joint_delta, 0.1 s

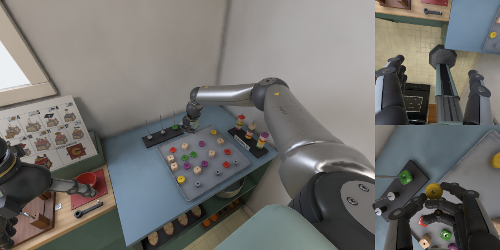R joints 88 45 -113 69 -50 -7 -111, 697 -408 84, 35 -9 -93, -66 -73 -18, 0, tips 0 -30 145, 23 15 147, 0 -15 123, -23 -20 110. L joints 138 34 -112 130 -69 34 -85, 389 132 365, 0 0 -100, 0 -100 0, 126, tips 0 76 145, 23 -74 147, 0 -74 147, -23 -74 147. Torso joints 844. Base. Head -32 42. Camera 126 -46 728, 63 -39 -67, -53 -85 0

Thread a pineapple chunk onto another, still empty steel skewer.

R527461517497450499532501t500502500i500497499m500500500r500500500 B500500500
